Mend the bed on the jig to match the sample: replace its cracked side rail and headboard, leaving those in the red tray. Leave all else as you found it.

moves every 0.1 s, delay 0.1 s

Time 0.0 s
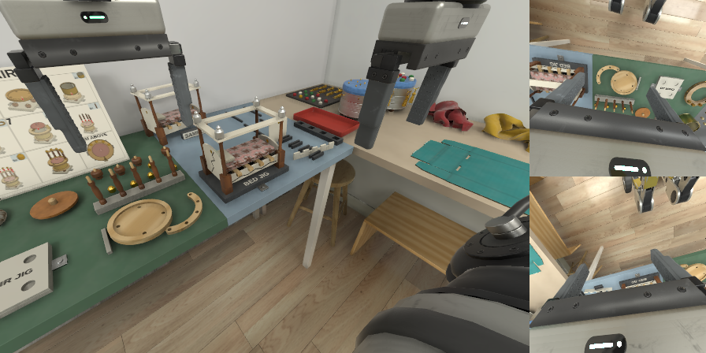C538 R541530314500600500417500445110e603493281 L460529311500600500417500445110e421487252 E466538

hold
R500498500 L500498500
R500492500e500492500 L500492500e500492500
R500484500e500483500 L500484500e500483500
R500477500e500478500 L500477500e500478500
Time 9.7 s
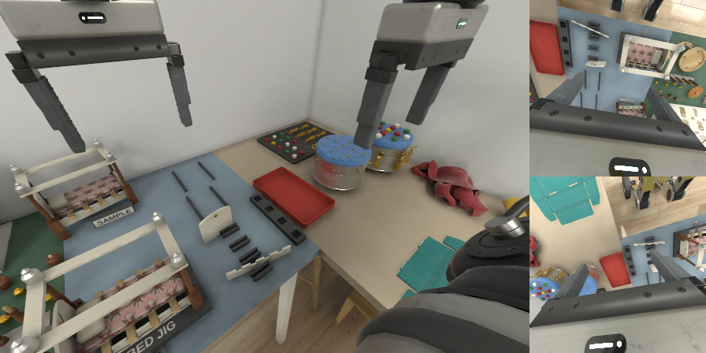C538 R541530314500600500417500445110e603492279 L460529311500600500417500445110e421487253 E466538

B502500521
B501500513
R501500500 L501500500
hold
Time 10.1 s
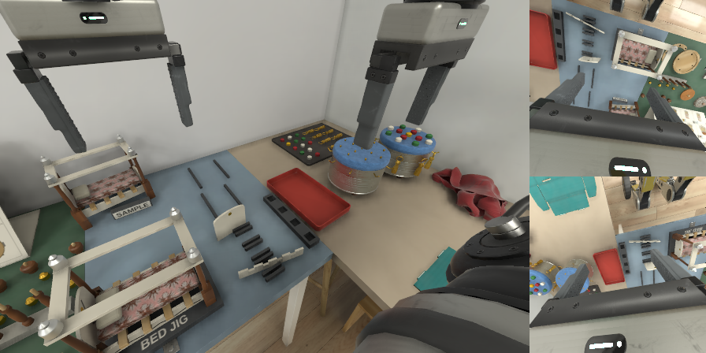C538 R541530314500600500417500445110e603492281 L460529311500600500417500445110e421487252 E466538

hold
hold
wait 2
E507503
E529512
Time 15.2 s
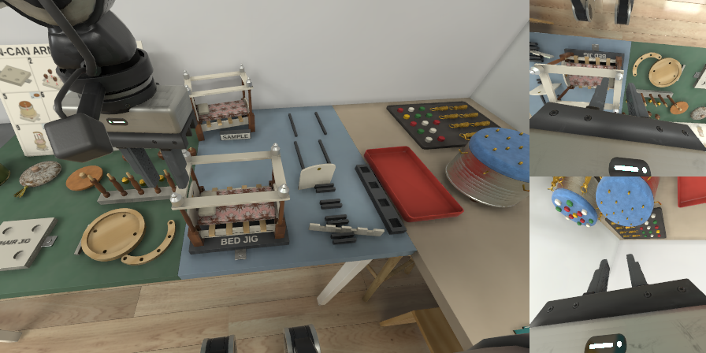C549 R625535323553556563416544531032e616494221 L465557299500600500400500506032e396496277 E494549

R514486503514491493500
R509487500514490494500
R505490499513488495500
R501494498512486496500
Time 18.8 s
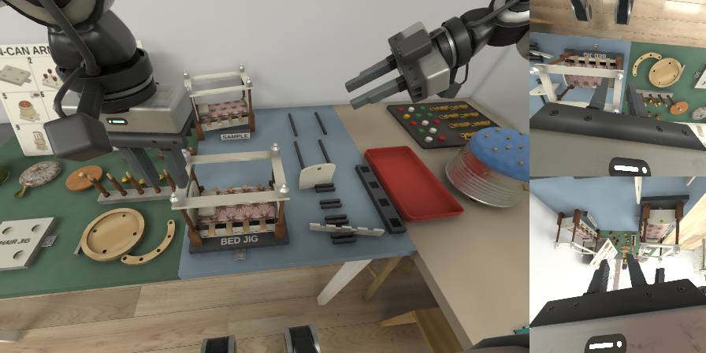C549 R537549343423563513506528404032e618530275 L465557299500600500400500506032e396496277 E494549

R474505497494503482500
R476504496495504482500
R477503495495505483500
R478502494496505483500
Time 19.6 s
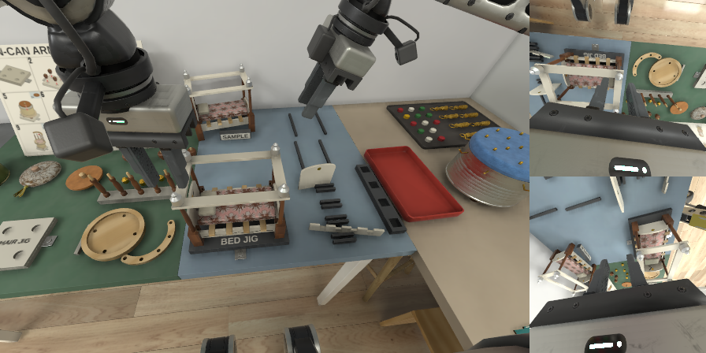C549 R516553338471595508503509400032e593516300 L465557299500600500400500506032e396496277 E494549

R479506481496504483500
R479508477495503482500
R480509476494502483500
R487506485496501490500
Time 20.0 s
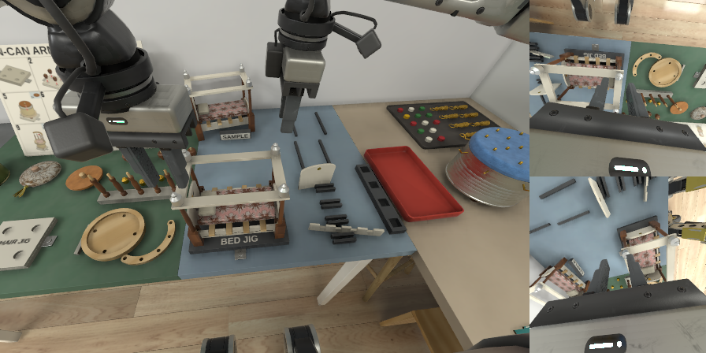C549 R507556330495600502500502400032e581511306 L465557299500600500400500506032e396496277 E494549

R496502495
hold
hold
R498505500 L499505500
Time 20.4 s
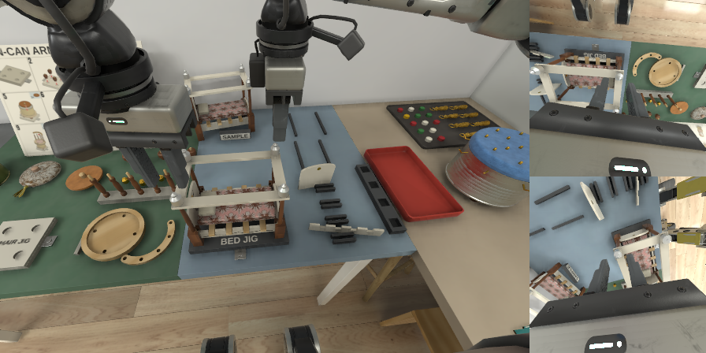C549 R505557327500600500499500400032e574510308 L465557299500600500400500506032e396496277 E494549

R497511500 L498512500
R498520500 L498520500
R498526500 L498525501
R499522500 L499522501
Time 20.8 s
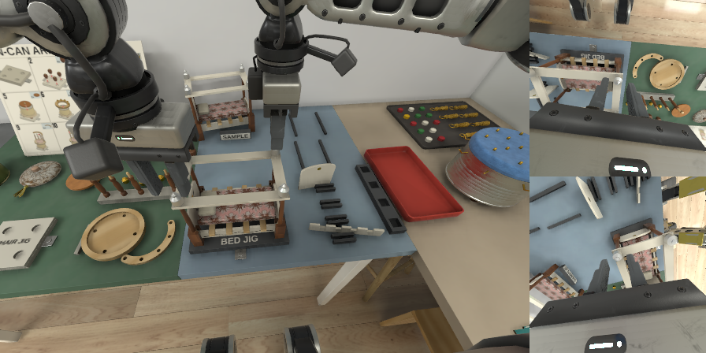C549 R504563327500600500499500400032e574512308 L464563299500600500400500506032e396498278 E494549

R500514500e500504501 L500515500
R501507500e501500500 L500507499
hold
L500500500
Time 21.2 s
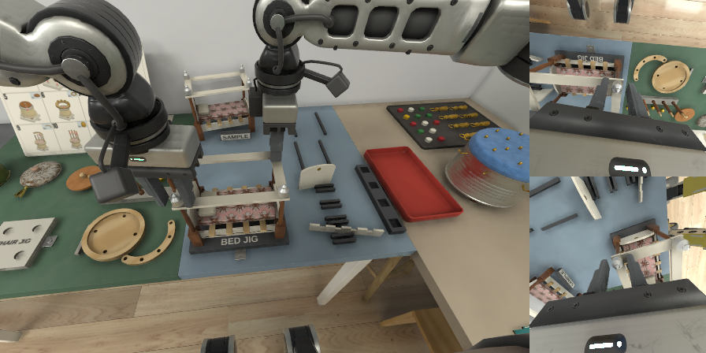C549 R504569327500600500499500400032e574515309 L464569299500600500400500506032e396501279 E494549

R500500500500500500468 L500500500500500500468
hold
hold
hold
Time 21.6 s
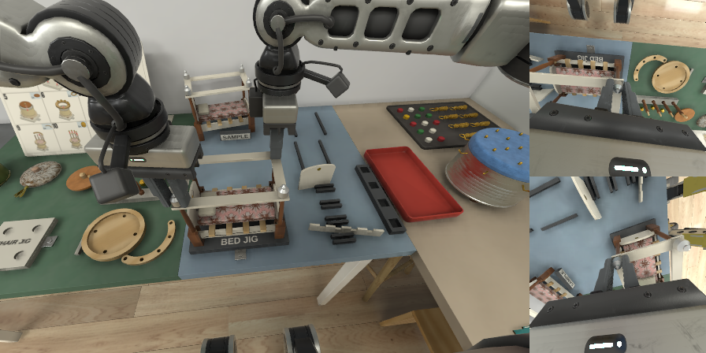C549 R504569327500600500499500400017e574515309 L464569299500600500400500506017e396501279 E494549

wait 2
R500500500500489500500 L500500500500482501500e503494499
R500500500500476500500 L500500500500464501500
R500500500500462500500 L500500501500453500500
R499500500500451500500 L500500501500447500500e504489497
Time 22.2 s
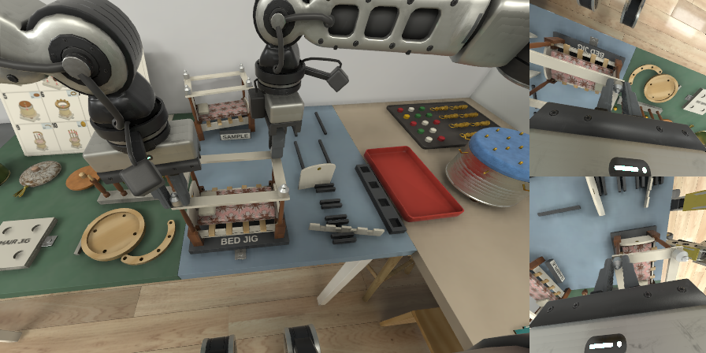C549 R504569327500600500524500403017e574515309 L464569299500600500404500471017e396499279 E494549

R499500500500446500500 L500500500501445500500
R500500500500445500500 L500500500501445501500
R500500500500445500500 L500500500500445500500e505487496
R500500500500444500500 L500500500500444500500
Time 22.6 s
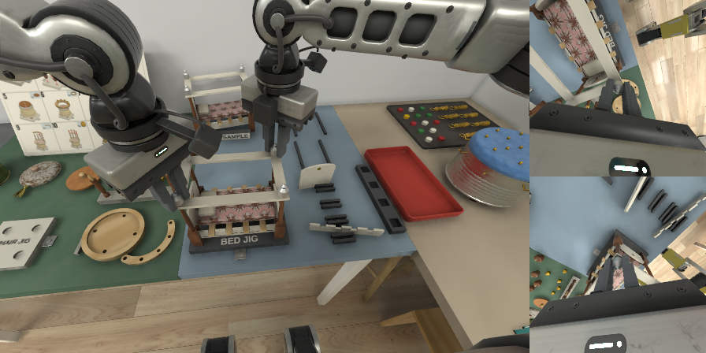C549 R504569327500600500591500459017e574518309 L464569299500600500466500406017e399493277 E494549

R500500500500444500500 L500500500500444500500
R500500500500445500500 L500500500500445500500e506487496
R500500500500445500500 L500500500500445500500
R500500499500444500500 L500500500500445501500
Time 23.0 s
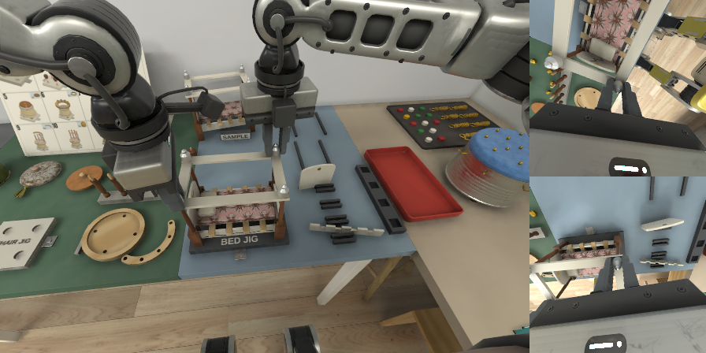C549 R504569327500600500595500530017e574519310 L464569299500600500537500407017e400490276 E494549

R500500500500444500500 L500500500500445500500e509486494
R500500500500445500500 L500500500501444500500
R500500500500445500500 L500500499501444501500
R500500500500444500500e500499500 L500500500500445500500
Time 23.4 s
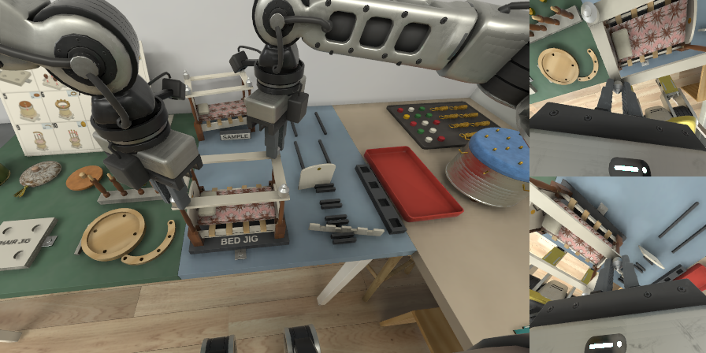C549 R504569327500600500541500591017e574521310 L464569299500600500594500466017e404483273 E494549

R500500500500444500500 L499500500500445500500e508489495
R500500500500445500500 L500500500500445500500e505494498
R501500500500445500500 L500500500500445500500e501499500
R500500500500444500500 L500500500500444500500e500501500
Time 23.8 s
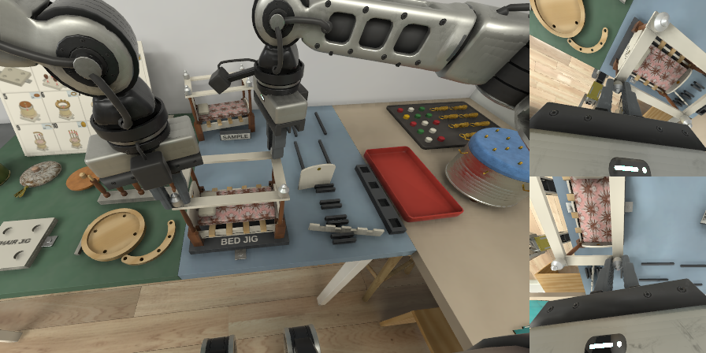C549 R504569327500600500460500592017e574521310 L464569299500600500589500546017e407479272 E494549

R500500500500444500500 L500500500500444500500e502498499
R500500500500445500500 L500500500500445500500
R500500500500445500500 L500500500500445500500
R500500500500445500500 L500500500500447500500
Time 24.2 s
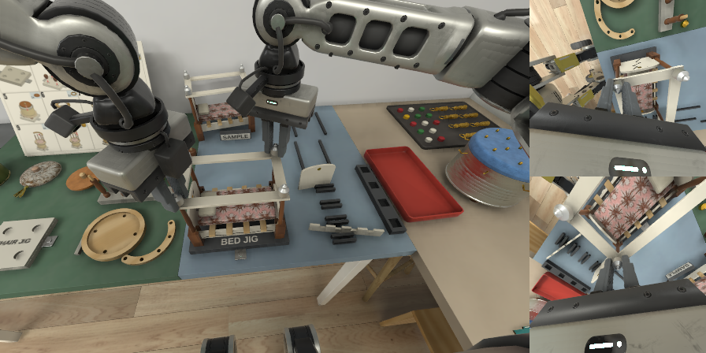C549 R504569327500600500405500532017e574523310 L464569299500600500525500597017e409477271 E494549

R500500500500450500500 L500500500500457500500
R500500500500459500500 L500500500500470500500
R500500500500475500500 L500500500500484500500
hold
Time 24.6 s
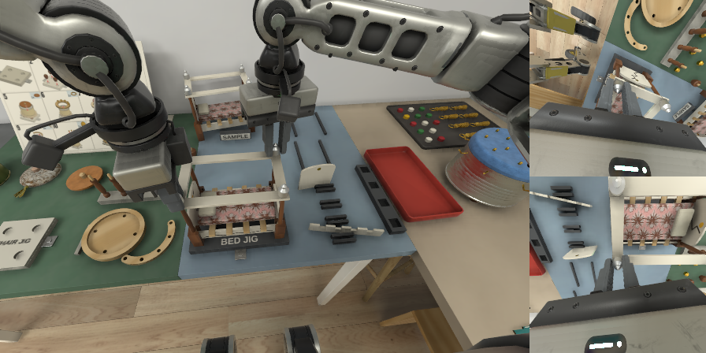C549 R504569327500600500406500465017e574524310 L464569299500600500469500595017e414472268 E494549

hold
hold
R500500500500500500510 L500500500500500500510
hold
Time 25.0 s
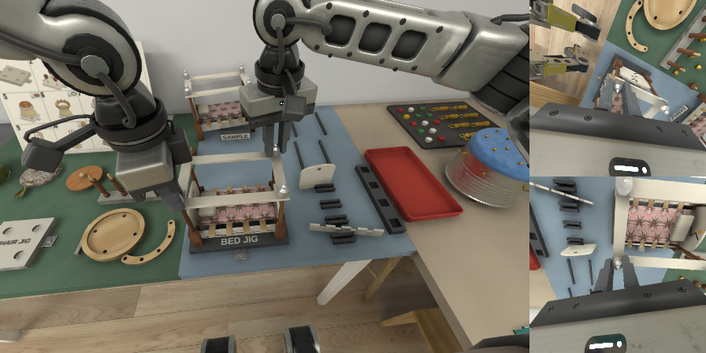C549 R504569327500600500407500462022e574524310 L464569299500600500467500594017e415471268 E494549

hold
hold
R500500500500510500500 L500500500500506500500
R500500500500526500500 L500500500500516500500
R500500500500541500500 L500500500500530500500
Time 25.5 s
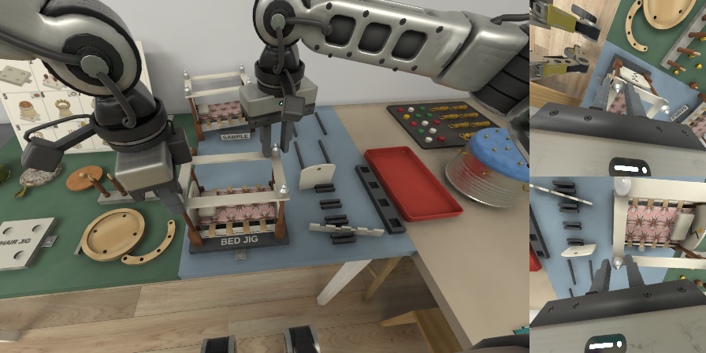C549 R504569327500600500404500473027e574524310 L464569299500600500473500596027e414472268 E494549

R500500500500550500500 L500500500500544501500
R500500500500554500500 L500500500500552500500
R500500500500555500500 L500500500500555500500
R500500500500555500500e502494499 L500500500500556500500
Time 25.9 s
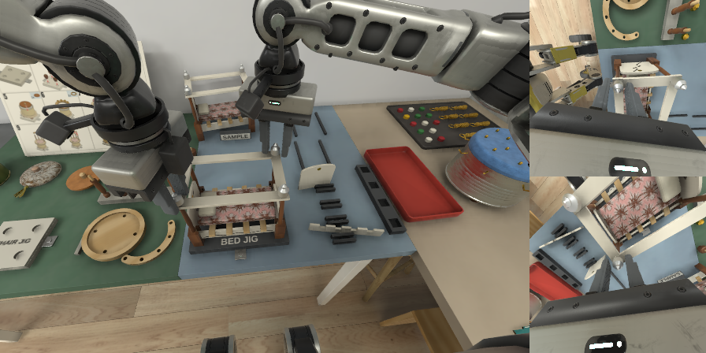C549 R504569327500600500407500536027e574524310 L464569299500600500530500596027e409477271 E494549

R500500500500556500500 L500500500500555500500
R500500500500556500500 L500500500500555500500
R500500500500555500500 L500500500500555500500e493513506
R500500500500555500500 L500500500500555500500
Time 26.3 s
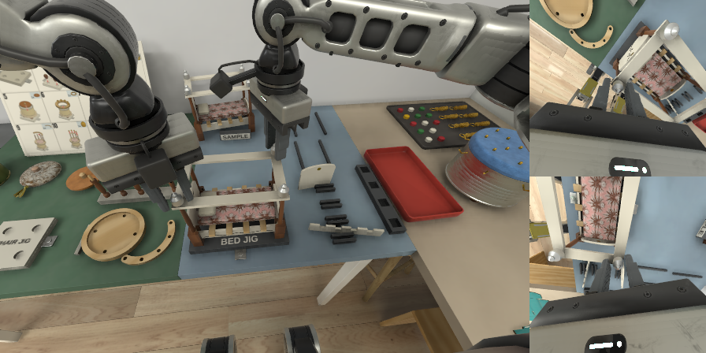C549 R504569327500600500465500594027e574522310 L464569299500600500591500542027e403485274 E494549

R500500500500556501500 L500500500500555500500
R500500500500556500500 L500501500500556500500
R500500500500555500500 L500500500500556500500e496511504
R500500500500555500500 L500500500500555500500
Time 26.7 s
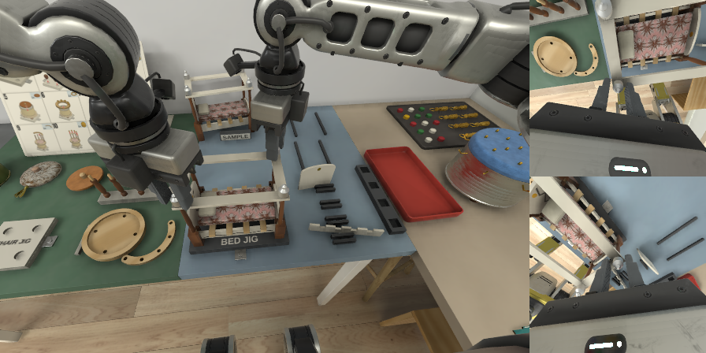C549 R504569327500600500546500589027e574521310 L464569299500600500592500461027e399491276 E494549

R500500500500555500500 L500500500500555500500
R500500501500556500500 L500500500500555500500
R500500500500556500500e500493499 L500500500500555500500e498509503
R500499500500555500500 L500500500500556501500
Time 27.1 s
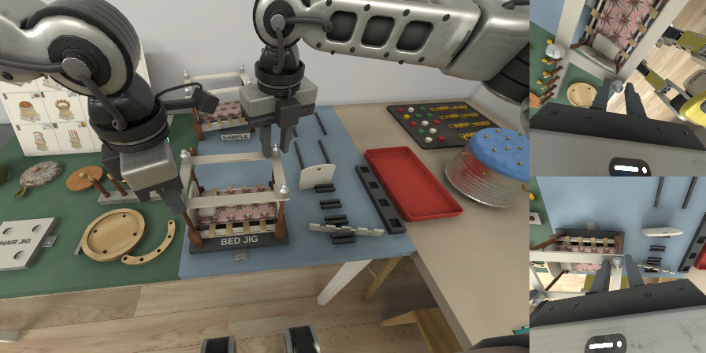C549 R504569327500600500597500526027e574520310 L464569299500600500533500406027e397496278 E494549

R500500500500555500500 L501500500500556500500
R500500500500556500500 L500500500499555500500e497510503
R500500500499556500500 L500500500500555500500
R500500500499555500500 L500500500500555500500
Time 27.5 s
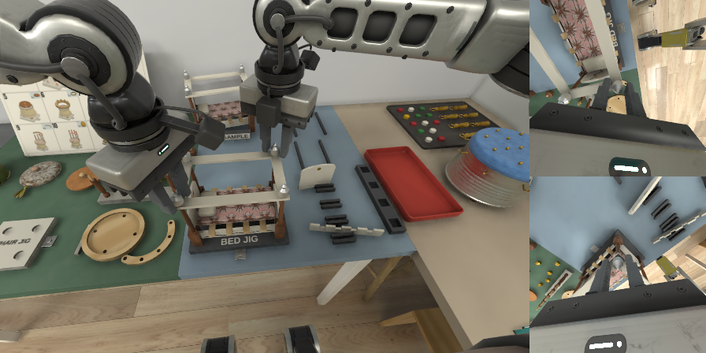C549 R504569327500600500584500446027e574517309 L464569299500600500452500412027e396500279 E494549

R500500500500555500500 L500501500499556500500e499508503
R500500500500549500500 L500500501500553500500
R500500500500537500500 L500500500500547500500
R500500500500523500500 L500500500500533500500
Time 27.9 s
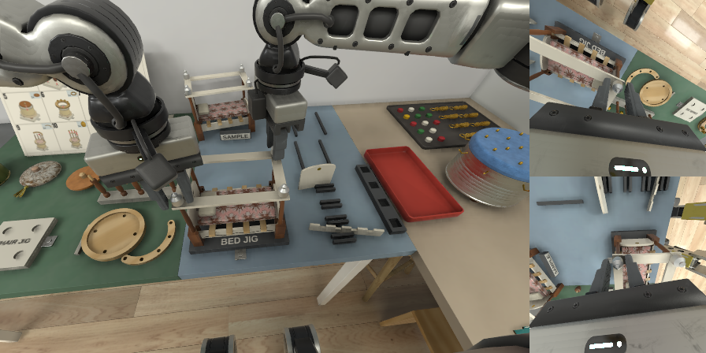C549 R504569327500600500520500402027e574516309 L464569299500600500403500476027e395504280 E494549

L500500500500515500500
hold
R500500500500500500500
R500500500500500500473 L500500500500500500473
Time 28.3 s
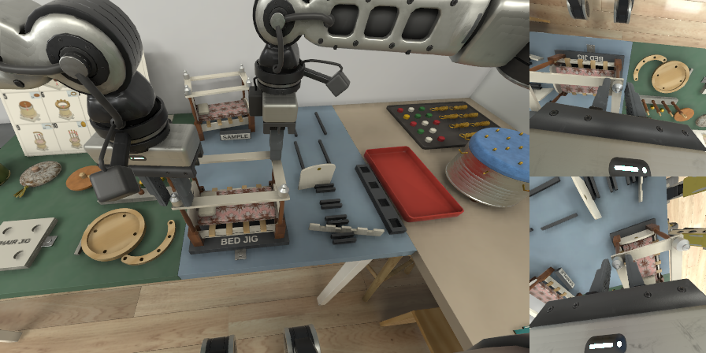C549 R504569327500600500499500400027e574515309 L464569299500600500400500506027e395506281 E494549

hold
hold
hold
hold
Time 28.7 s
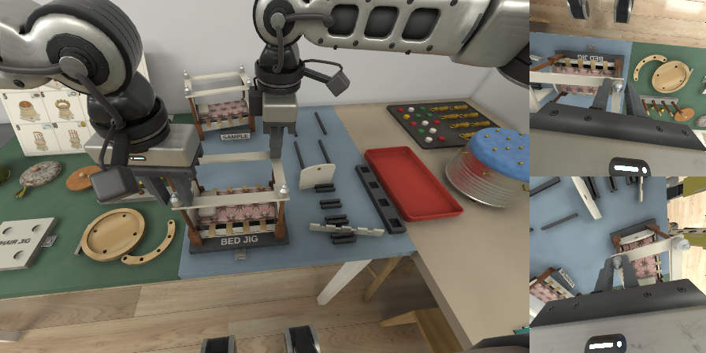C549 R504569327500600500499500400016e574515309 L464569299500600500400500506018e395506281 E494549

hold
R500500500500494500500 L500500500500491500500
R500500500500484500500 L500500500500474500500e502493498
R500500500500470500500 L500500500500459500500
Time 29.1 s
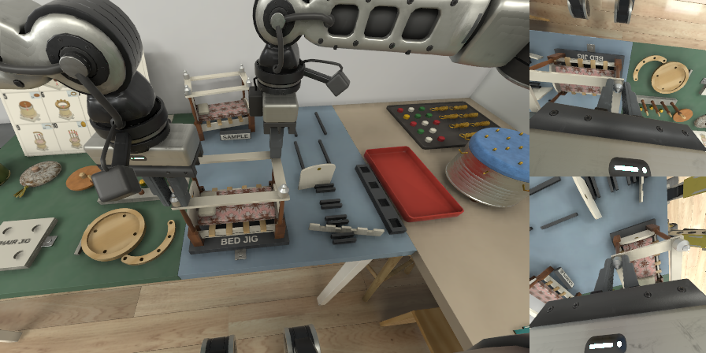C549 R504569327500600500503500400016e574515309 L464569299500600500400500500017e395506281 E494549

R500500500500456500500 L500500500500450500500
R500500500500448500500e500501500 L500500500500446500500e503490498
R500500500500445500500 L500500500500445500500
R500500500500445500500 L500500500500445500500
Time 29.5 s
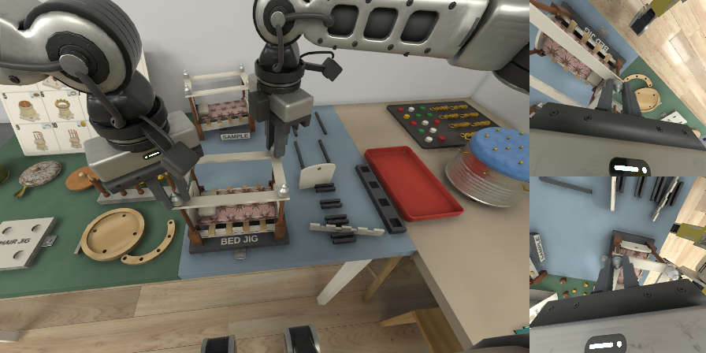C549 R504569327500600500559500419016e574516309 L464569299500600500424500435017e396501280 E494549

R500500500500445500500 L500500500500445500500e503490497
R500500500500445500500 L500500500500444500500
R500500500500444500500 L500500500500444500500
R500500500500444500500 L500500500500445500500e505488497
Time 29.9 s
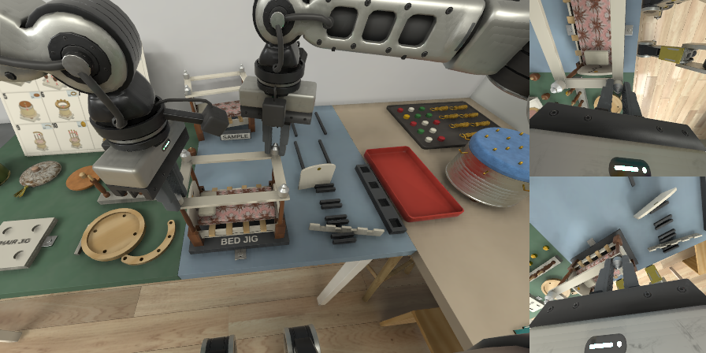C549 R504569327500600500599500489016e574518309 L464569299500600500497500400017e397497278 E494549

R500500500500445500500 L500500500500445500500
R500500500500445501500 L500500500500444500500
R500500500500444500500 L500500500500444500500e506488496
R500500500500444500500 L500500500500445501500
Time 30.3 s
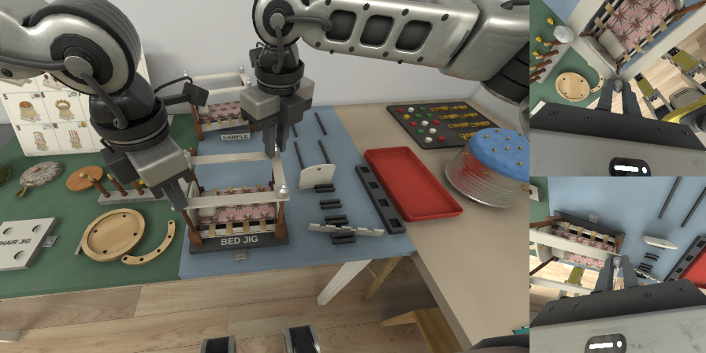C549 R504569327500600500575500566016e574520310 L464569299500600500572500431017e399493277 E494549

R500500500500445501500 L500500500500445501500
R500500500500445500500 L500500500501445500500e508486495
R500500500500444500500 L500500500501445500500
R500500500500444500500 L500500500500444500500
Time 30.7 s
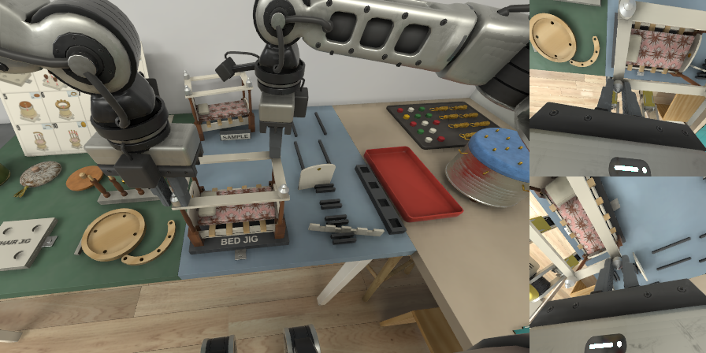C549 R504569327500600500501500600016e574522310 L464569299500600500600500506017e401487275 E494549

R500500500500445500500 L500500500500444500500e511485494
R500500500500445500500 L500500500500445500500
R500500500500444500500 L500500500500445500500
R500500500500444500500 L500500500500445500500
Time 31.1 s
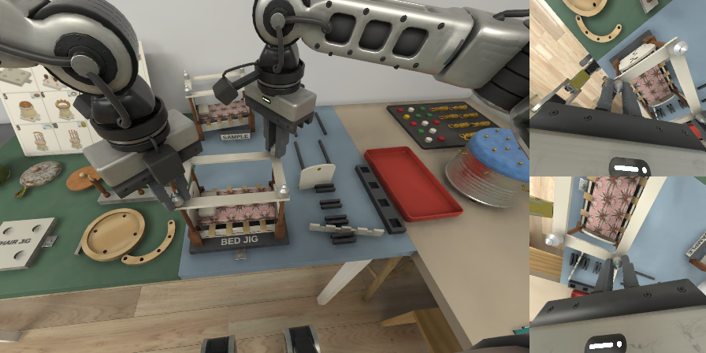C549 R504569327500600500426500568016e574523310 L464569299500600500562500578017e406481272 E494549

R500500500500445500500e501499500 L500500500500445500500e518482491
R500500500500448500500 L500500500500451500500
R500500500500453500500 L500500500500463501500
R500500500500466500500 L500500500500478501500
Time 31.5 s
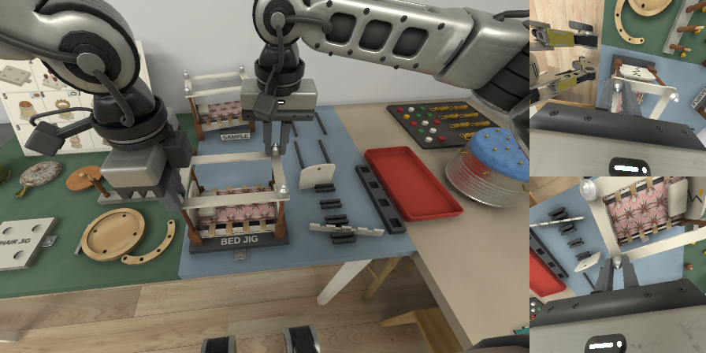C549 R504568327500600500400500492016e574523310 L464569299500600500487500599017e412473269 E494549

R500500500500484500500 L500500500500491500500
hold
hold
R500500500500500500510 L500500500500500500510
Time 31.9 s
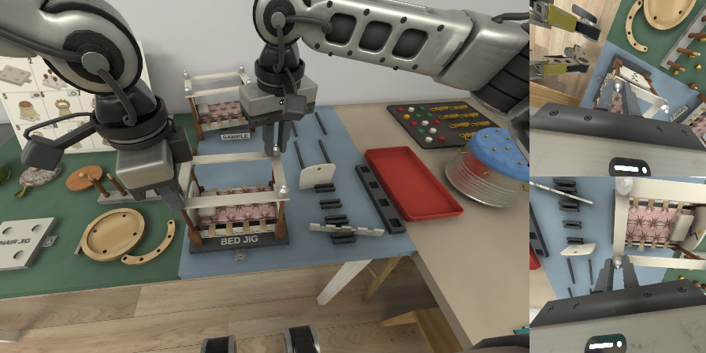C549 R504568327500600500407500462016e574524310 L464569299500600500467500594017e415472268 E494549

hold
hold
hold
R500500500500503500500 L500500500500502500500
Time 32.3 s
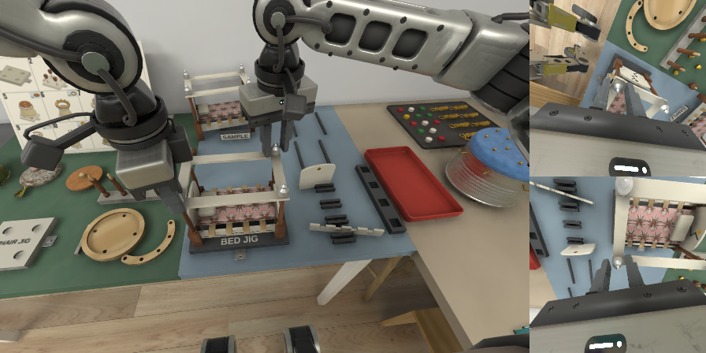C549 R504568327500600500407500462026e574524310 L464569299500600500467500594027e415472268 E494549

R500500500500518500500 L500500500500511500500
R500500500500534500500 L500500500500522500500
R500500500500546500500 L500500500500537500500
R500500500500553500500 L500500500500549500500
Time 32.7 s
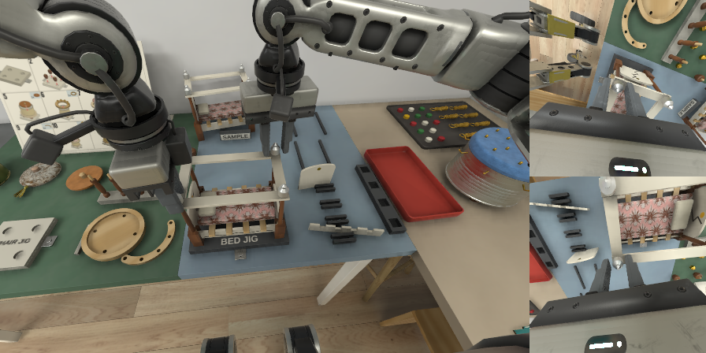C549 R504568327500600500401500488026e574524310 L464568299500600500483500599027e413473269 E494549

R500500500500555500500 L500501500500554500500
R500500500500555501500 L500500500500555500500
R500500500500555501500e502495499 L500500500500555500500
R500500500499556500500 L500500500500555500500
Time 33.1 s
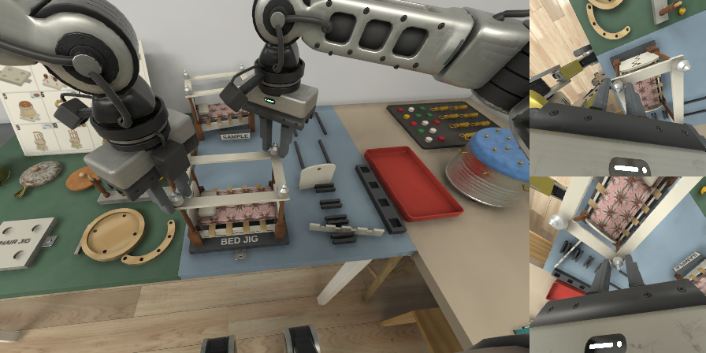C549 R504568327500600500422500563026e574523310 L464569299500600500558500582027e406480272 E494549

R500500500499556500500 L500500500500556500500
R500500500500555500500 L500500500500556500500e492513505
R500500500500555500500 L500500500500555500500
R500500500500556500500 L500500500500555500500
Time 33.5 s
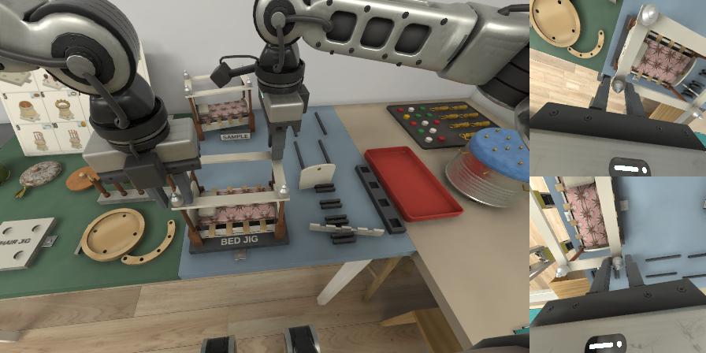C549 R504569327500600500495500600026e574521310 L464569299500600500599500512027e402487275 E494549

R500500500500556500500 L500501500499555500500
R500500500500555500500 L500500500499555500500e496511504
R500500500500555500500 L500500500500556500500
R500500500500556500500e501494499 L500500500500556500500
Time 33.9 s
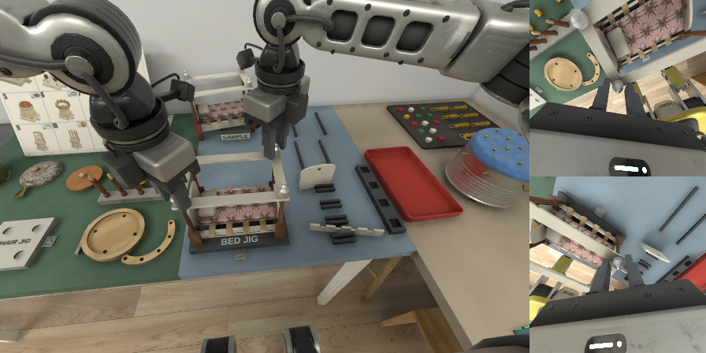C549 R504569327500600500571500571026e574520310 L464569299500600500576500435027e399493277 E494549

R500500500500556500500 L500500500500555500500
R500500500499555500500 L500500501500555500500e497509503
R500500500499555500500 L500500500500556500500
R500500500500555500500 L500500500500555500500
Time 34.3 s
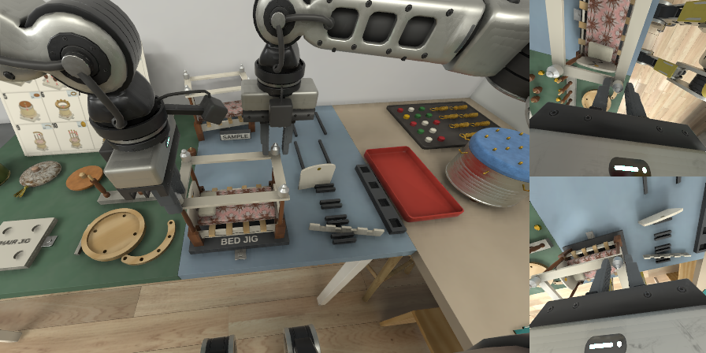C549 R504569327500600500600500495026e574518309 L464569299500600500502500400027e397497279 E494549

R500500500500556500500 L500500500500555500500e498509503
R500500500500556500500 L500500500499556500500
R500500500500555500500 L500500500499556500500
R500500500499553500500 L500500500500554500500e499507502
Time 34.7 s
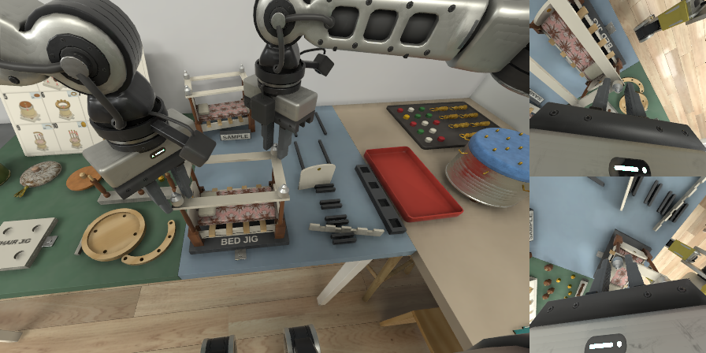C549 R504569327499600500563501422026e574517309 L464569299500600500427500432027e396502280 E494549

R500500500499543500500 L500500500500549500500
R500500500500530500500 L500500500500542500500
R500500500500516500500 L500501500500525500500
hold
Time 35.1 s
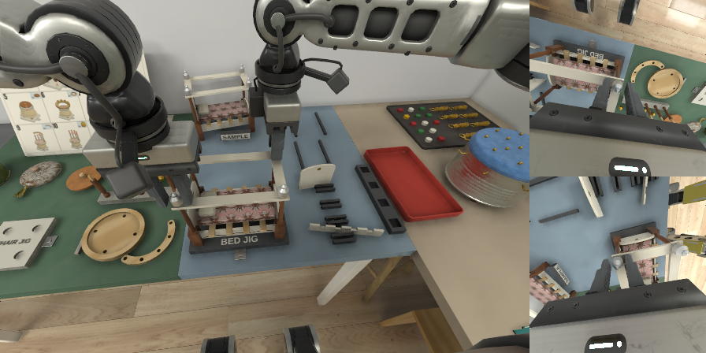C549 R504569327499600500504500400026e574516309 L464569299500600500400500498027e395506281 E494549

hold
R500500500500500500473 L500500500500500500473
hold
hold
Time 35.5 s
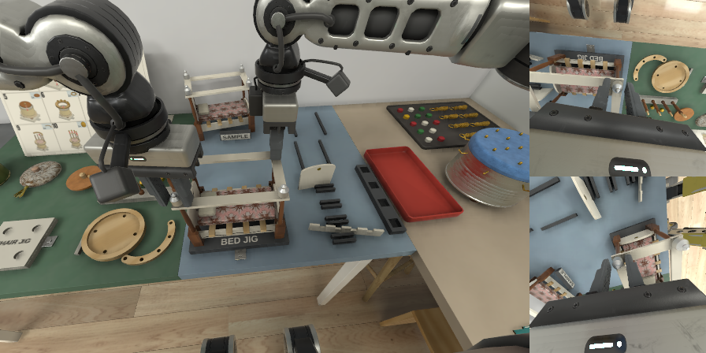C549 R504569327499600500499500400017e574515309 L464569299500600500400500506027e395506281 E494549

hold
hold
hold
hold
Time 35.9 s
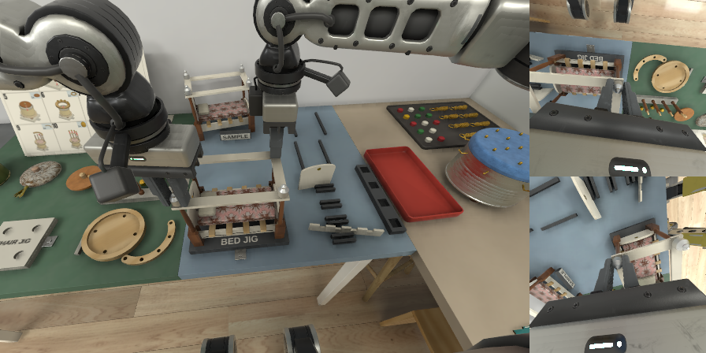C549 R504569327499600500499500400017e574515309 L464569299500600500400500506017e395506281 E494549

hold
R500500500500498500500 L500500500500497500500
R500500500500489500500 L500500500500483500500e502495499
R500500500500477500500 L500500500500466500500
R500500500500463500500e500500500 L500500500500454500500
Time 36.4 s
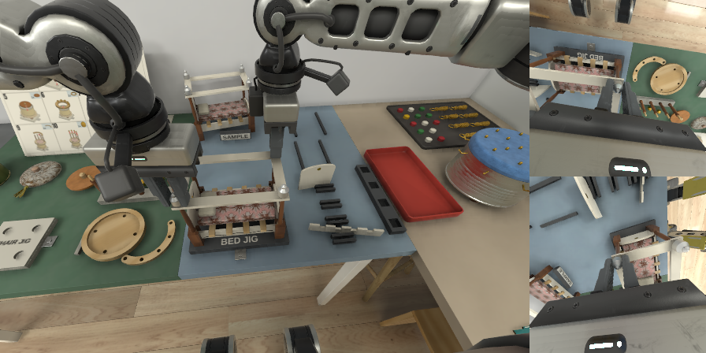C549 R504569327500600500506500400017e574516309 L464569299500600500400500495017e395505281 E494549

R500500500500451500500 L500500500500448500500
R500500500500446500500 L500500500500445500500e503489497
R500500500501445500500 L500500500500444500500
R500500500501445500500 L500500500500444500500
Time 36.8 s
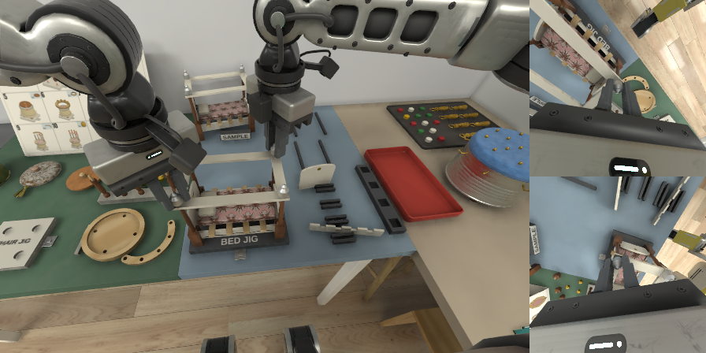C549 R504569327500600500567500426017e574517309 L464569299500600500431500428017e396502280 E494549

R500500500500444500500 L500500500500445500500e503490497
R500500500500444500500 L500500500500445500500
R500500500500445500500 L500500500501445500500
R500500500500445500500 L500500500501445501500e505488497
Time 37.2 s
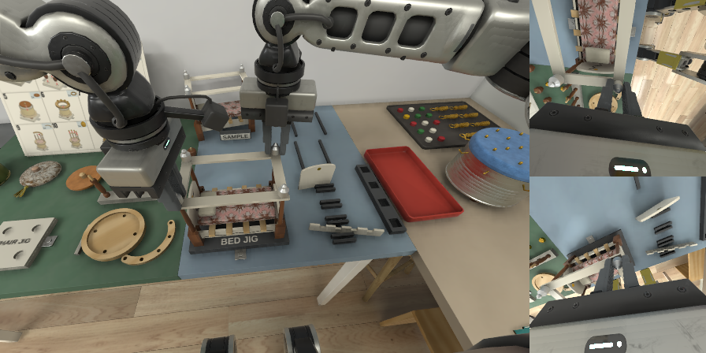C549 R504568327500600500600500500017e574519309 L464569299500600500507500400017e397497278 E494549

R500500500500444501500 L500500500500444500500
R500500500500444501500 L500500500500444500500e505487496
R500500500500445500500 L500500500500445500500
R500500500500445500500 L500500500500445501500
